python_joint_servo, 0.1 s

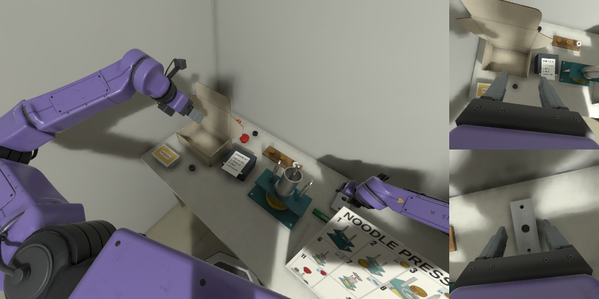R joints 113 57 34 107 43 54 76, 537 -357 55, 42 -18 -89, -39 -92 0, 74. L joints 112 79 85 122 66 88 -4, 500 276 324, 46 -20 -87, -39 -92 0, 64. Torso joints 744. Base. Camera 121 25 693, 58 20 -79, 33 -94 0
right.servo_j([1.980, 0.991, 0.589, 1.875, 0.749, 0.944, 1.322])
right.gripper.move(0.074)
left.servo_j([1.949, 1.372, 1.490, 2.126, 1.152, 1.530, -0.065])
left.gripper.move(0.064)
torso.move(0.744)
base.move(0.000, 0.000, 0.000)

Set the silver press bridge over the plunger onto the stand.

right.servo_j([1.913, 0.964, 0.604, 1.823, 0.735, 0.902, 1.357])
